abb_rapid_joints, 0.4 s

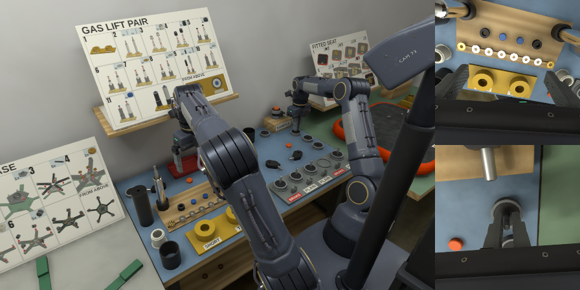R joints 19 39 -10 58 -12 74 -17, 539 -477 799, 0 0 -100, -12 -99 0, 13. L joints -20 22 -1 76 -19 89 20, 474 160 963, 0 0 -100, 0 -100 0, 110. Torso joints 333. Base. Camera -136 539 1507, 65 -51 -56, -63 -77 -4
T_ROB_R: MoveAbsJ [18.7,39.2,-10.3,58.1,-11.8,74.4,-16.8], vmax, fine, tool0;
T_ROB_R: g_MoveTo 12.7;
T_ROB_L: MoveAbsJ [-19.7,22.1,-1.0,75.8,-18.6,88.9,20.2], vmax, fine, tool0;
T_ROB_L: g_MoveTo 110.0;
Set_torso [333.4];
Set_base [0.0,0.0,0.0];

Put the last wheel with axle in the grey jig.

T_ROB_R: MoveAbsJ [18.4,38.7,-10.3,57.4,-11.9,75.6,-16.7], vmax, fine, tool0;
T_ROB_R: g_MoveTo 0.0;
Set_base [0.1,0.1,0.0];
